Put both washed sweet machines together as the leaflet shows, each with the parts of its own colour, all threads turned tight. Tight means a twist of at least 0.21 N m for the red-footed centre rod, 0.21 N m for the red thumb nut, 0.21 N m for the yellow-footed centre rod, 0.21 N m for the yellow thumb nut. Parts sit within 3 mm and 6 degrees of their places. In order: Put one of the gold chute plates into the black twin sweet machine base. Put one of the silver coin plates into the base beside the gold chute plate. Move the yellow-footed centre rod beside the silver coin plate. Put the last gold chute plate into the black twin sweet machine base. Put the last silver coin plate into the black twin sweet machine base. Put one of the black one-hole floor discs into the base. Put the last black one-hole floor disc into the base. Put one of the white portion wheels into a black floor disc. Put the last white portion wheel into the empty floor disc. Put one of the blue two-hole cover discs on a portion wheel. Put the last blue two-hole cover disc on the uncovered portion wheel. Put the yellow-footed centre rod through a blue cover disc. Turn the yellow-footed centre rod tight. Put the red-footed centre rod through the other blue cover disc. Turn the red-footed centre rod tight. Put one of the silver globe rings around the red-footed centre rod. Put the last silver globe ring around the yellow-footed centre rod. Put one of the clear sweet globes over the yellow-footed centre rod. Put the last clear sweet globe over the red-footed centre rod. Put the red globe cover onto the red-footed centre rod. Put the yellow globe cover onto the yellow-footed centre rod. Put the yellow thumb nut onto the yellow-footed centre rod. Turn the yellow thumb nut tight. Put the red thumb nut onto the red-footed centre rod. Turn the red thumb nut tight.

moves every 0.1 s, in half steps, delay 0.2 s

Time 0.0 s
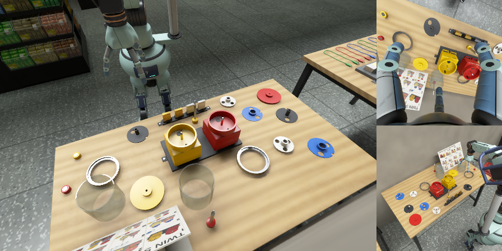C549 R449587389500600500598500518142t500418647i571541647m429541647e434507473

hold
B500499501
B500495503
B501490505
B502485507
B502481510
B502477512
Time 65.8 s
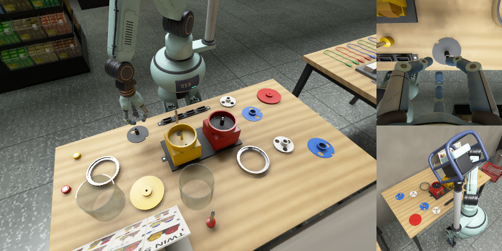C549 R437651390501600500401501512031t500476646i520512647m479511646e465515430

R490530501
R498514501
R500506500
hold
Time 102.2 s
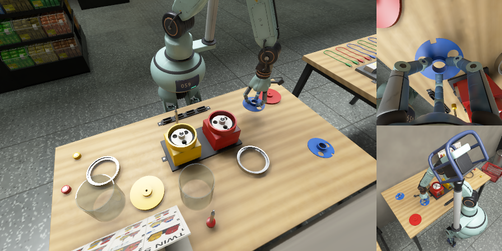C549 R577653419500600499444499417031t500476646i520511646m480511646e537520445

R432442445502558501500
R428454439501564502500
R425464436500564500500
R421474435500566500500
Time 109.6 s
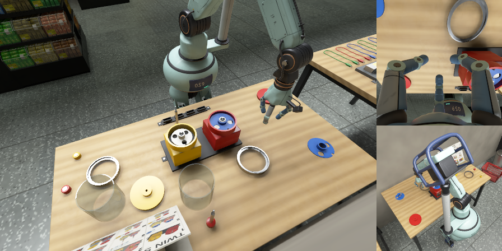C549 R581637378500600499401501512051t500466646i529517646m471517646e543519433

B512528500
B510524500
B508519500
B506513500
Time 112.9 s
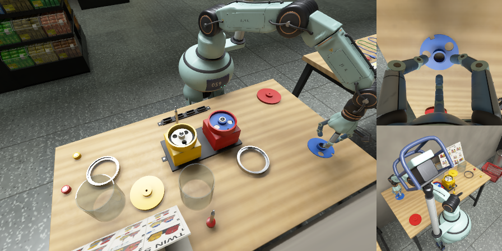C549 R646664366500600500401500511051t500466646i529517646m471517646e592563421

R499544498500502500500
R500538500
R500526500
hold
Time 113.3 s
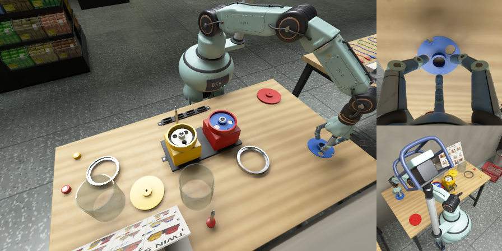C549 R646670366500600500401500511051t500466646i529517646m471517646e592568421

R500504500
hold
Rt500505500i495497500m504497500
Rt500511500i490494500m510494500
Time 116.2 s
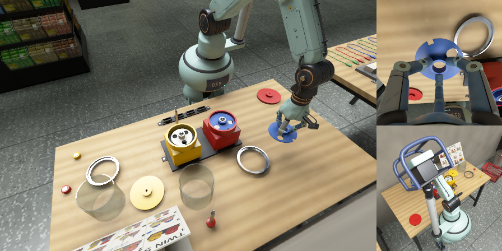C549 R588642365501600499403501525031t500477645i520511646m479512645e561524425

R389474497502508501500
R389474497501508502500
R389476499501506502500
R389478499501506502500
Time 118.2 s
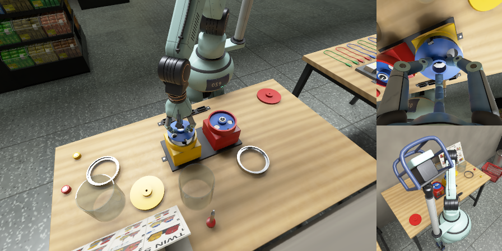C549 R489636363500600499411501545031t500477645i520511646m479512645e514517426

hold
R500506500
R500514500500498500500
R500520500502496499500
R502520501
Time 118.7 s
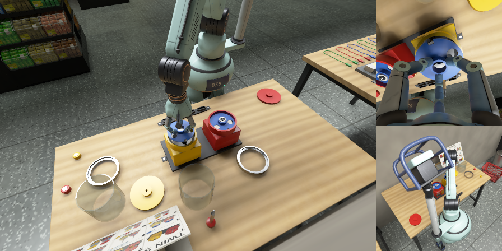C549 R489636363500600499411500545031t500477645i520511646m479512645e514518425

R502520501
R500518500
R500516500
R500514500
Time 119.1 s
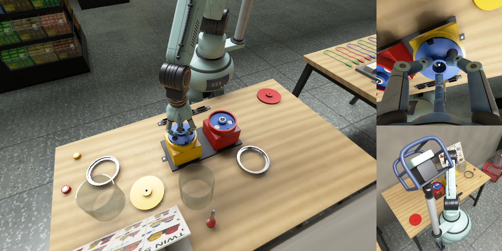C549 R489641363500600500410500544031t500477645i520511646m479512645e513520423

R500508500
hold
Rm517489491
hold
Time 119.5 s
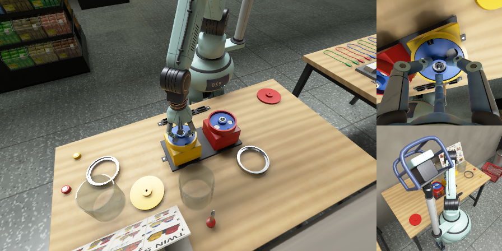C549 R489644363500600500410500544031t500477645i520511646m479512645e513521422

hold
R500506500
R500510500498498501500
R500512500
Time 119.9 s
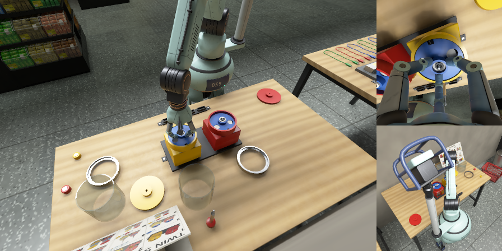C549 R489644363500600500410500544031t500476645i520511646m479511645e513521422

R500510500t500513495i484490492m517490492
R500506500t500511495i486491493m515492493
Rt500508497i490494496m511494496
R500498500t500503499i496498499m504498499
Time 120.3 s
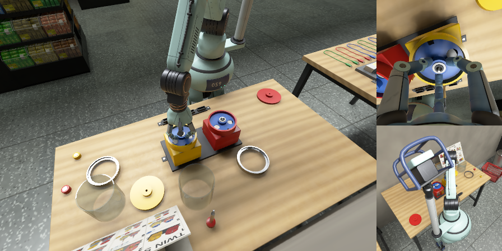C549 R489646363500600499410500543031t500476645i520511646m479511645e513522421

R500496500t500499500i501501500m499500500
Rt500497500i502502500m497501500
Rt500496500i503502500m496502500
hold
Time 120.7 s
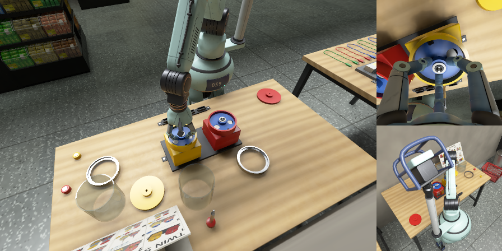C549 R489646363500600499410500543033t500476646i521512646m478512646e513522421

Rt500498500i503502500
Rt500498500i503502500m499502500
Rm499502500
Rt500498500i502501500
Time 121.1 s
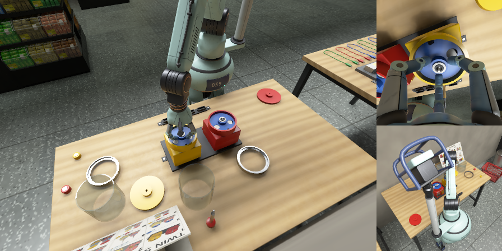C549 R489646363500600499410500543041t500471646i524514646m474514646e513522421

hold
Rt500499501
hold
R500498500m499500500
R500488500
R500476500
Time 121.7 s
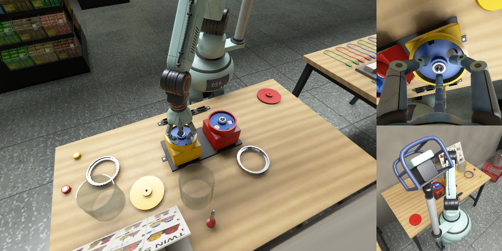C549 R489646363500600499410500543046t500469647i527516646m473516646e513522421

R499466504500492500500
R498460509500480500500
R495462520500454500500
R493470533500430500500t500505500i496498501m504498501
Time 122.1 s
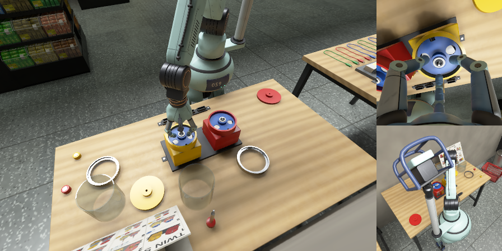C549 R489641364500600499409500541047t500469647i527516646m473516646e513520424

R491478540500418500500
R491486540500414500500t500506500i496498500m504498500
R493490540502410501500t500505500i495497500m505497500
R493494541502410501500t500502499i497498499m503498499
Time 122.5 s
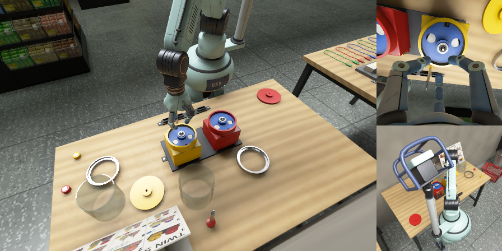C549 R487634371500600498401500487039t500473647i524514647m475514647e514514430

R491496542500410500500t500507497i491494496m510495496
R491496542500408500500t500503499i496497498m504498498
R491496540500410500500t500508498i490494496m510494496
R493500540501410502500t500512495i486492493m514492493
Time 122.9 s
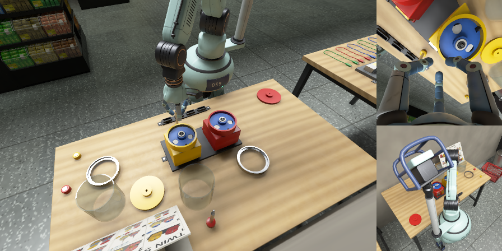C549 R485632380500600499432499427025t500479645i518510645m482510645e514510435

R493500540501410502500t500500501i500500501m500500501
R493500541502412499500t500493503i508505504m492504504
R491502542502412499500m489506506
R491504540501412502500i506504503
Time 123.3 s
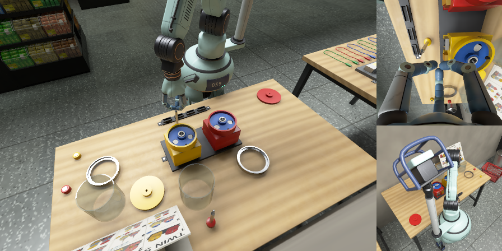C549 R484632389500600499494499400009t500485644i510506642m490506642e515506440

R492510538501416502500
R495516533500428500500
R496520522500450500500
R497520511500474500500
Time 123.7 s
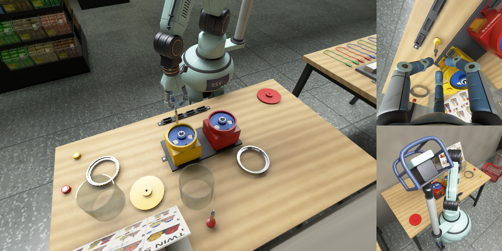C549 R482634398500600499554499416027t500478646i519511647m481511647e514505444

R499512504
R500504500500498500500
hold
hold
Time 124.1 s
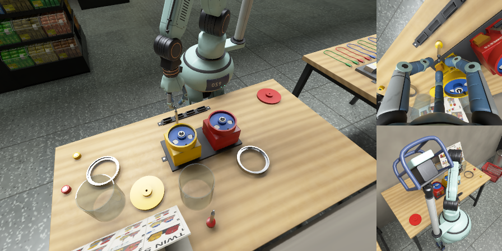C549 R481637400500600499568499427027t500478646i519511647m481511647e513505443

hold
R500508500502500501500
R500518500
R500532500
R500544500
R498556501
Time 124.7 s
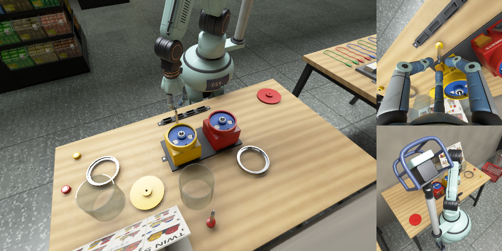C549 R481639400500600500568500427027t500478646i519511647m481511647e512506441

R498562501
R500558500
R500546500
R501532502
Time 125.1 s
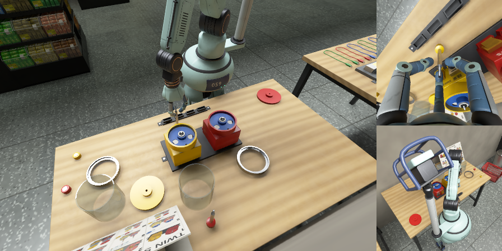C549 R481651400500600501568500427027t500478646i519511647m481511647e508513434

R501520502
R500510500
hold
hold
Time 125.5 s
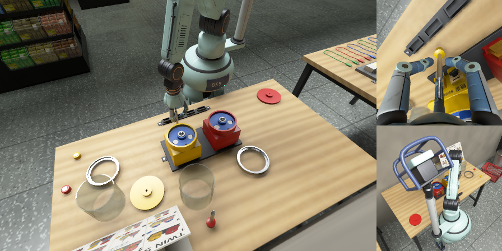C549 R481658400500600500568500427027t500478646i519511647m481511647e505517429

Rt500505500i496497500m505497500
hold
Rt500505500i495497500m505497500
Rt500505500i495497500m505497500
Rt500505500i495497500m505497500
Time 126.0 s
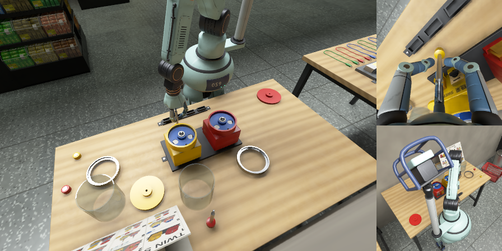C549 R481659400500600500568500427021t500482646i516509647m484509647e505518429

Rt500505500i495497500m505497500
Rt500505500i495497499m505497499
Rt500501500i498499499m502499499
Rt500511494i484491490m516491490
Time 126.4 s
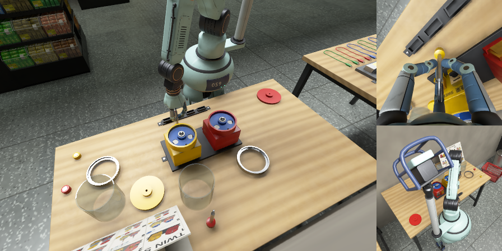C549 R481659400500600500568500427010t500487647i512506647m489506647e505518429

Rt500521486i472484478m528484477
Rt500528479i465480467m536480466
Rt500527481m535480468
Rm534481469
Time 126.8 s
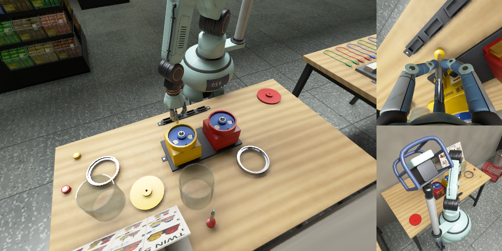C549 R481659400500600500568500427006t500490646i510506647m490505647e505518429

Rt500525482
hold
R500496500
R500486500500498500500
R501474502500496500500
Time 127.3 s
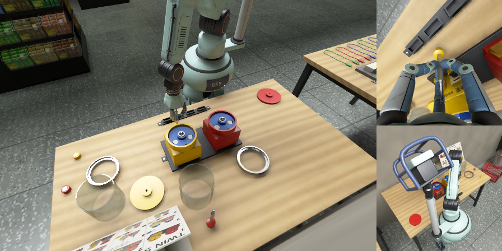C549 R481659400500600500568500427005t500491645i510506646m491505646e505518429

R507454504500480500500
R517442508500462500500
R526454511500444500500
R531480514500434500500
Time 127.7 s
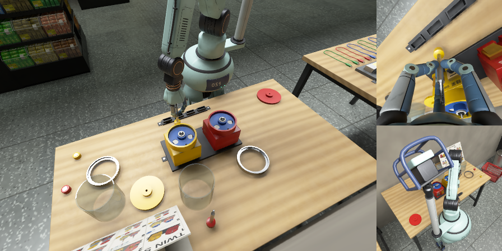C549 R482651401500600500576500435005t500491645i510506646m491505646e507514432

R523502508500448500500
R512512505500470500500
R505510503
hold
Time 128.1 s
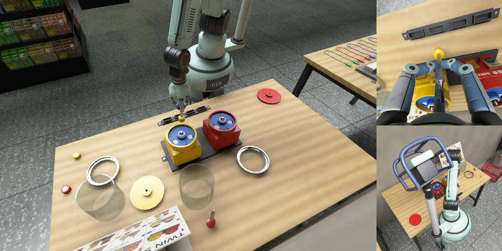C549 R488648403499600500595501470005t500491645i510506646m491505646e512509437

hold
hold
B500499500
B500496500
B500492500
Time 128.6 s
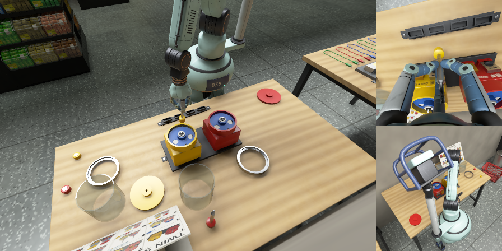C549 R488649403499600500596500472005t500491645i510506646m491505646e512509437

B501488500
R498500499 B501484500
B501480500
B501476500
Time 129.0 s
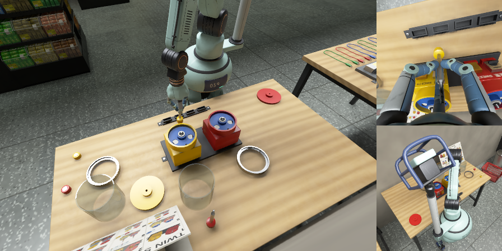C549 R485649402499600499596500472005t500491645i510506646m491505646e509509435

B502473500
B502470500
B502468500
B502466500
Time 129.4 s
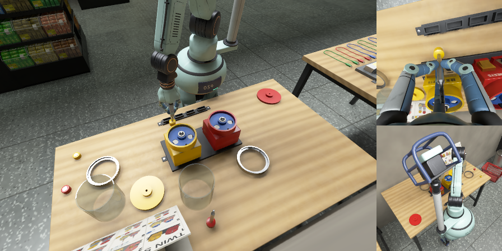C549 R475649397499600499596500472005t500491645i510506646m491505646e500509431

B502465500
B502463501
B502462501
B502463500
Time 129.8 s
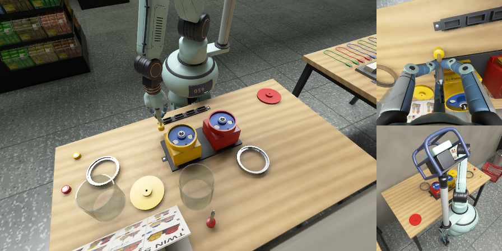C549 R461649390499600500596500472005t500491645i510506646m491505646e487509424

B502463500
B502463500
B502464500
B502466500
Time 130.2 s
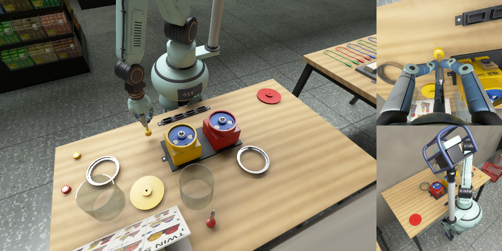C549 R447649382499600500596500472005t500491645i510506646m491505646e472509417

B502468500
B502470500
B502473500
B501476500
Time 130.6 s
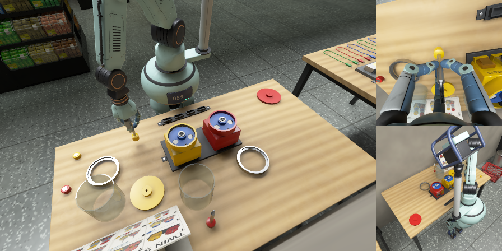C549 R433649376499600500596500472005t500491645i510506646m491505646e459509410

B501480500
B501483500
B501487500
B500491500
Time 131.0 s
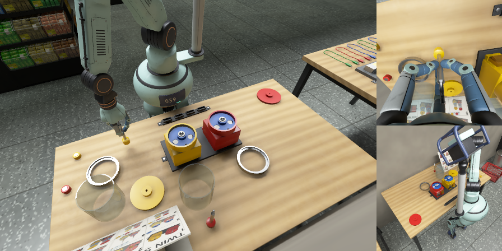C549 R424649371500600500596500472005t500491645i510506646m491505646e449509405

B500496500
hold
hold
Rt500525483i465480467m535482469
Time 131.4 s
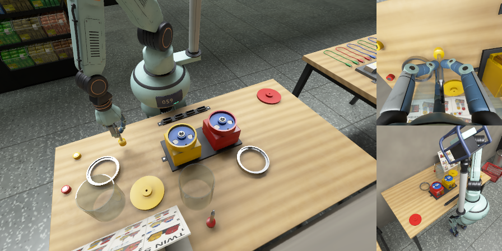C549 R421649370500600500596500472005t500491645i510506646m491505646e445509403

hold
hold
hold
R502488499500498500500
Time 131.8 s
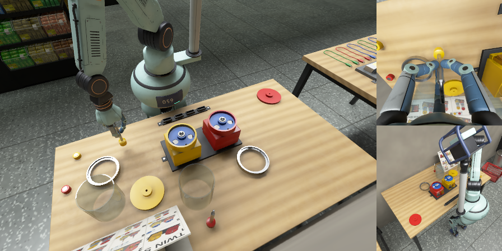C549 R421649370499600500596500472005t500491645i510506646m491506646e445509403

R508476500500494500500
R523460500500482500500
R541448497500468500500
R563442494500450500500
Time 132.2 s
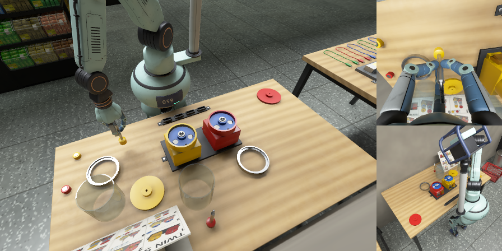C549 R422646370499600500597500474005t500491645i510506646m491506646e447508405

R581440491500436500500
R593442492502426499500
R598446493502422499500
R599450490501418498500
